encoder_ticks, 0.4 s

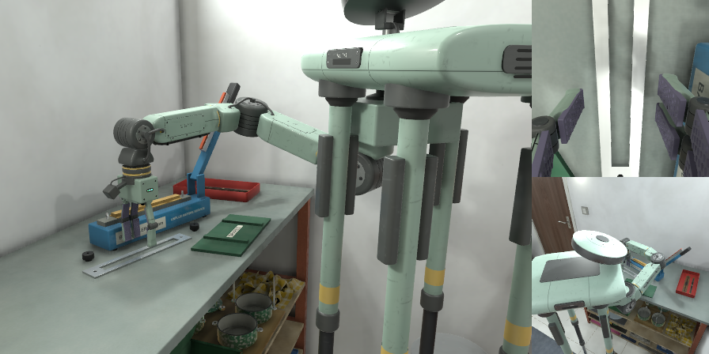R joints -32 107 -92 93 -73 87 -2, 328 527 48, 0 0 -100, 81 58 0, 62. Torso joints 599. Base. Camera -693 552 436, 92 -30 -24, -31 -95 1
1689,3271,996,3108,1220,3036,2030,62,599,0,0,2048

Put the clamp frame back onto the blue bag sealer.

1688,3249,972,3121,1196,3010,2038,62,599,0,0,2048
